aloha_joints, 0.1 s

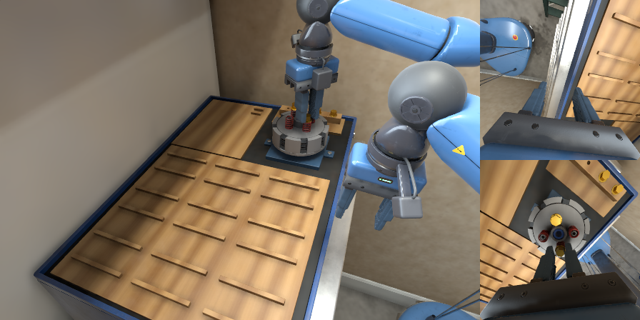R joints -23 39 69 0 -108 -124, 608 7 119, 0 0 -100, -54 -84 0, 22. L joints -4 -2 123 0 -113 -71, 426 189 82, 13 -1 -99, 96 25 13, 52. Torso joints 832. Base. Camera 384 557 476, 47 -61 -64, -82 -57 -6
[-0.074, -0.034, 2.140, 0.003, -1.970, -1.242, 0.55, -0.398, 0.686, 1.200, 0.002, -1.883, -2.172, 0.23, 0.832, 0.000, 0.000, 0.000]

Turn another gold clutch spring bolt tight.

[-0.074, -0.034, 2.141, 0.003, -1.970, -1.242, 0.55, -0.398, 0.687, 1.197, 0.002, -1.882, -2.352, 0.00, 0.832, 0.000, 0.000, 0.000]
